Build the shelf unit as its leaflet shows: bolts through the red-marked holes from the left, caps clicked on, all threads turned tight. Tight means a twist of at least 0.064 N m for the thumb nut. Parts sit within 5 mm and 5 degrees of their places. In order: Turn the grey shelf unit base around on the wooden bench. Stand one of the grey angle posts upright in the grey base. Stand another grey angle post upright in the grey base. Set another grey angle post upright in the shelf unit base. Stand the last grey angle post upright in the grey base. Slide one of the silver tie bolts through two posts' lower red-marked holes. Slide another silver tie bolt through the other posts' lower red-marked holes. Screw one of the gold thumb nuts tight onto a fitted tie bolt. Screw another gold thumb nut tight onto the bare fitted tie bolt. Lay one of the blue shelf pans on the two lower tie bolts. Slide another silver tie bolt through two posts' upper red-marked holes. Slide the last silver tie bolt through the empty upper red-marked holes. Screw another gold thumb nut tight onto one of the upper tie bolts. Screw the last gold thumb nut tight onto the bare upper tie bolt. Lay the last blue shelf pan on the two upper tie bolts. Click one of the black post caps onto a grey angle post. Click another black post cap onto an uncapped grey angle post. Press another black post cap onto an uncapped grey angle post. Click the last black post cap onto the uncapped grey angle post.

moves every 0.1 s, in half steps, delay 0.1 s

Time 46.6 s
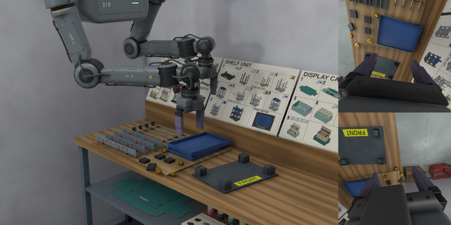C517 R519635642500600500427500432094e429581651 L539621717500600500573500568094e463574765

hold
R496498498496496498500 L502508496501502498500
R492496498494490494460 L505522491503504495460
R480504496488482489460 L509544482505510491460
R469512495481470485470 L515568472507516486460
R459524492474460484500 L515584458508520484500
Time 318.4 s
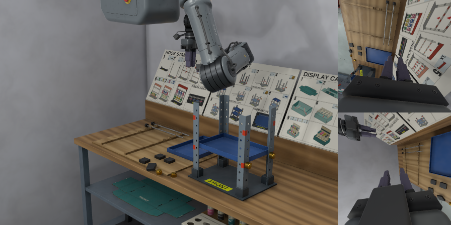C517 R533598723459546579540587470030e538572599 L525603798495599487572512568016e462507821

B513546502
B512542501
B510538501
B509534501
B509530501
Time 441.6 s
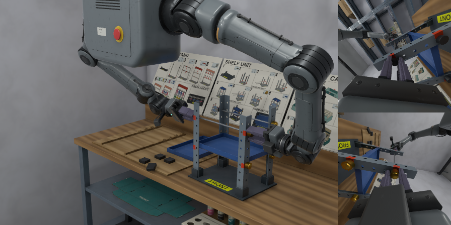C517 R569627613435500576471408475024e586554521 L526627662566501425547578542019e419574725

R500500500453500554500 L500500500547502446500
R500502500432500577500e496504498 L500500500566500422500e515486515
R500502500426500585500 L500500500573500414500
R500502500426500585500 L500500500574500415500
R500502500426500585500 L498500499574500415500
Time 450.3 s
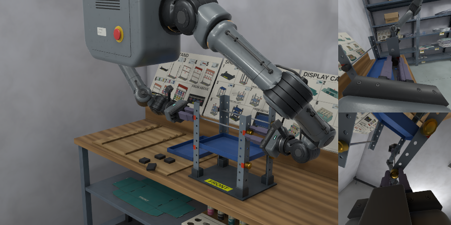C517 R568626613435500576444567452024e574569519 L526627662566500424429532438019e438562736

R499500502513500484500 L500500500488500514500
R499500502542500450500 L500500500460500547500
R500500500565500424500 L500500500436500575500
R501500498573500417500 L498500499427500583500
R500500500574500415500 L498500499426500585500e483508493
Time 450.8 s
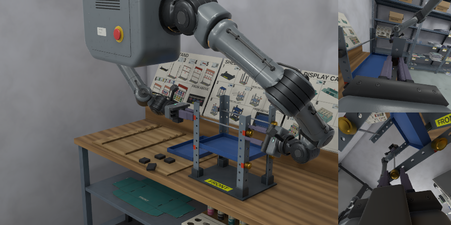C517 R568627614435500576479596482031e576566519 L526627662565500424426479436019e434564735

R500502500573500414500 L500500500426500585500
R500502500573500414500 L502500501426500585500
R500500500574500415500 L500500500426500585500
R500500500574500415500 L498500499426500585500
R502500501574500415500 L498500499426502585500
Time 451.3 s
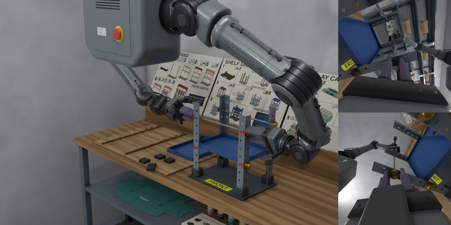C517 R568627614434500575548577542031e579562519 L526627662566500425472407476019e430566733

R502500501573500414500 L500500500426502585500e488508493
R500502500573502414500 L502500501426500585500
R500502500574500415500 L500500500426500585500
R500500500574500415500 L498500499426500585500
R502498501574500415500 L499500502426500585500e489508492
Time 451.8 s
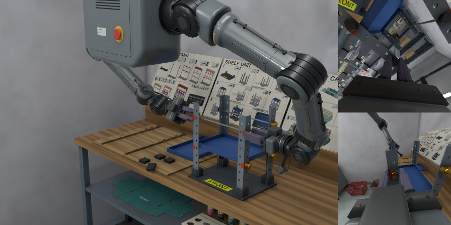C517 R568627614434500575574478564031e582558519 L526627662566500424549424542019e426569730

R500500500574500415500 L500500500426500585500
R500500500574500415500 L502500501426500585500
R500498500574502415500 L500500500426500585500
R500498500574502415500e511486508 L498500499426500585500
R500500500573500414500 L498500499426500585500
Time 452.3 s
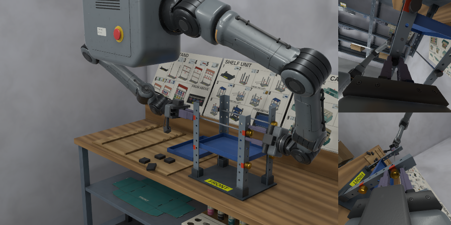C517 R568627614435500576511401510031e585554521 L526627662566500425571533562019e421572726

R500500500561500428488 L502500501437500573500
R500500500533500463500 L502500501466502539500
R500500500 L500500500
hold
hold
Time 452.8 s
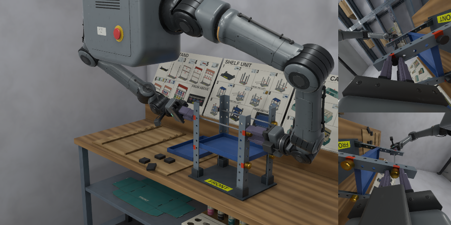C517 R568626614435500576470408474025e586553522 L526627662565501424547578541019e420574725

hold
R500502500488500514494 L498500499510500485500
R500502500459500548500 L498500499540500451500e510492512
R498502499433500575500 L500500500564500425500
R497502501426500585500 L500500500573500417500
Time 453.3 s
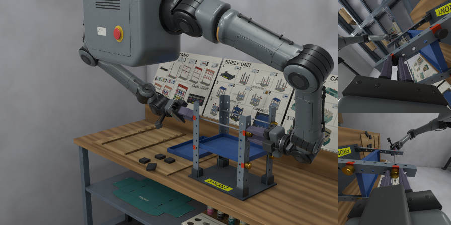C517 R568626614435500576486402488024e586554522 L526627662566500424559562551019e420573726

R500502500426500585500 L500500500574500415500
R500502500426500585500 L500500500574500415500
R500500500426500585500 L502500501574500415500e516486513
R500500500426500585500 L500500500574500415500
R500500500426500585500 L500500500574500415500
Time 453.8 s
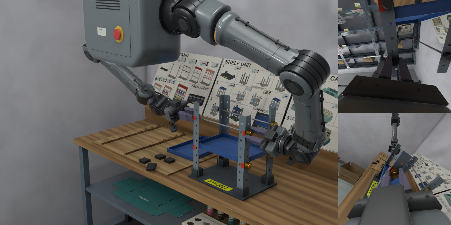C517 R568627614435500576560438551024e583556520 L526627662565500424570460560019e424570729

R498500499426500585500 L500500500574500415500
R500500500426500585500 L500500500575500413500e519488512
R500500500427500586500 L500500500574500415500
R499500502427500586500 L500500500574500415500
R499498502426500585500 L500500500573500414500
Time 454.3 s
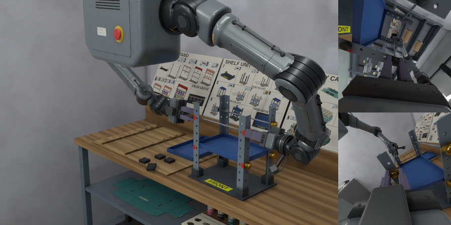C517 R568627614435500576569541560024e580560519 L526627662566500424505400504019e428567732

R500498500426500585500e491510500 L500500500573500414500e522490509
R500500500427500586500 L501500498574500415500
R500500500427500586500 L500500500574500415500
R499500502426500585500 L498500499574502415500
R500500500426500585500 L500500500575502413500
